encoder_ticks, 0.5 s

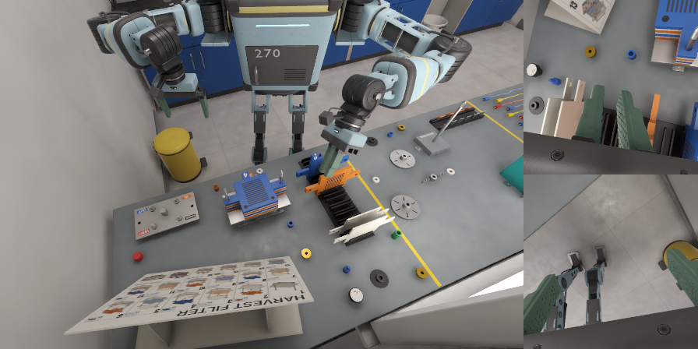R joints 117 61 -82 118 99 -100 58, 419 -289 240, 0 0 -100, 0 -100 0, 110. L joints 108 39 -84 100 69 -64 -8, 605 125 207, 50 -30 -81, -85 -36 -39, 15. Torso joints 451. Base. Camera 985 -10 726, -57 -6 -82, -5 100 -4
3378,2746,1115,3394,3170,912,2705,110,3279,2495,1089,3189,2835,1325,1954,15,451,0,0,2048

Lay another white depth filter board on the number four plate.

3378,2746,1115,3393,3171,911,2704,110,3253,2483,1160,2834,3143,1232,1602,15,450,0,0,2048
